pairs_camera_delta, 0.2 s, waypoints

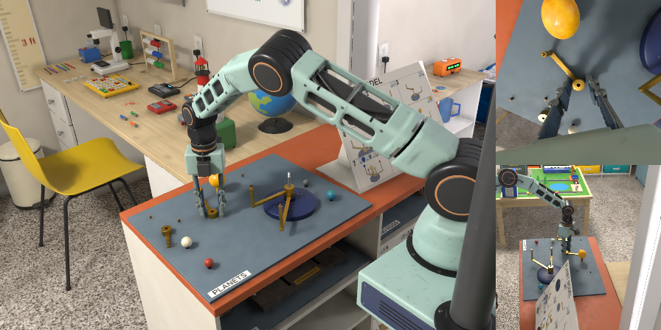R -98 117 1257, 7 87 49, 100 -4 -6, 37. Camera 747, -7 -87 -49

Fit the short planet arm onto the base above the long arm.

position x=+0 y=+1 z=+1 grip=+1
